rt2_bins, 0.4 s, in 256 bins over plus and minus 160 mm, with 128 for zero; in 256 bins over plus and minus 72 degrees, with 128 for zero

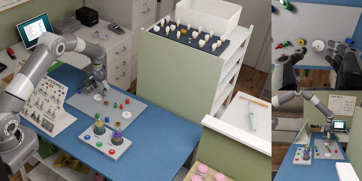R 731 -42 81, 0 0 -100, 13 99 0, 65, tips 0 -45 176, 30 43 178, 0 43 178, -30 43 178. Base. Camera -502 -842 1274, 71 31 -63, 44 -90 4

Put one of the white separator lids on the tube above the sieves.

0 133 134 124 128 128 128 146 128 128 128 128 128 128 128 128 128 128 128 128 128 128 128
